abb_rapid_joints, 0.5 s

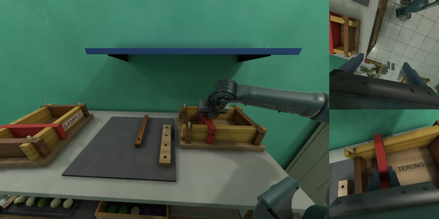R joints 131 77 -124 120 -114 77 70, 478 -404 954, 56 -26 -79, -43 -90 0, 23. L joints 156 56 -129 76 -61 116 -95, 400 422 1156, 0 -1 -100, -94 34 0, 110. Torso joints 283. Base. Camera 113 -36 1240, 81 -34 -47, -39 -92 0
T_ROB_R: MoveAbsJ [131.5,77.2,-124.0,119.9,-114.4,76.6,69.8], vmax, fine, tool0;
T_ROB_R: g_MoveTo 23.4;
T_ROB_L: MoveAbsJ [155.8,55.5,-129.3,76.5,-61.3,115.6,-94.5], vmax, fine, tool0;
T_ROB_L: g_MoveTo 110.0;
Set_torso [283.5];
Set_base [0.0,0.0,0.0];

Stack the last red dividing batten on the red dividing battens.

T_ROB_R: MoveAbsJ [130.2,77.5,-124.4,120.3,-115.9,75.6,70.6], vmax, fine, tool0;
T_ROB_R: g_MoveTo 36.4;
